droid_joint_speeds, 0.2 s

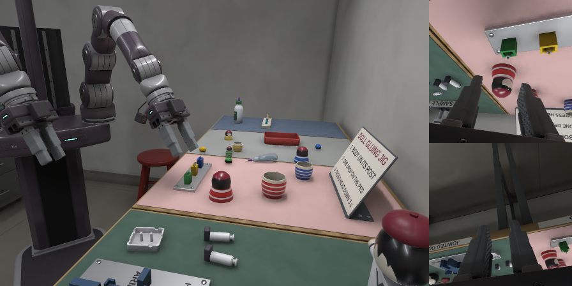R joints -18 18 18 91 20 27 -37, 533 0 101, 38 29 -88, -62 78 -1, 25. L joints 7 29 10 86 -20 20 30, 631 282 102, 56 18 -81, -33 94 -1, 46. Torso joints 553. Base. Camera 1230 -8 324, -81 51 -30, 53 85 1

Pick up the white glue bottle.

[0.00, 0.00, 0.00, 0.00, 0.00, 0.00, 0.00, 0.73, 0.15, -0.01, -0.12, 0.14, 1.13, -0.16, -1.67, 0.51, 0.000, 0.000, 0.000, 0.00]
